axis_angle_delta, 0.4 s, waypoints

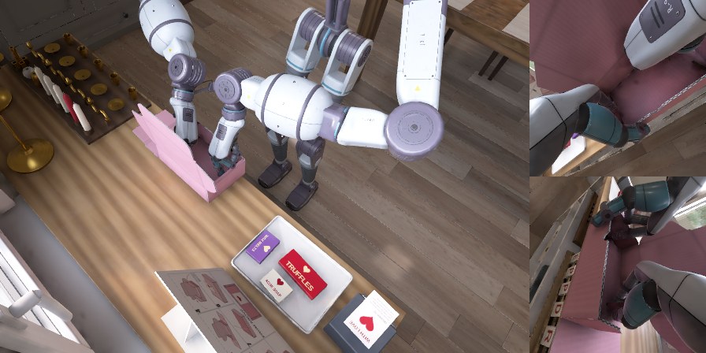R 598 -81 785, 44 -24 -86, 46 89 -2, 0, tips 18 46 152, 28 63 154, 6 65 153. L 505 106 817, -29 28 -91, -96 -9 28, 29, tips 75 -32 147, 28 -123 156, 9 -41 84. Camera 956 563 1720, -44 -34 -83, -68 73 6

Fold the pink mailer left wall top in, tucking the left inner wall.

right position: -0.5 -0.3 -1.7; rotation: -0.48 0.88 -0.02 1.5; thumb: 0.6 2.2 -0.8; index: 0.1 -1.4 -0.6; middle: 0.0 -0.4 -0.2
left position: -0.2 0.5 -1.5; rotation: -0.09 0.90 0.43 2.2; gripper: 2.7; thumb: -0.4 -0.3 0.1; index: -0.2 -0.2 -0.1; middle: -0.1 -0.2 0.3
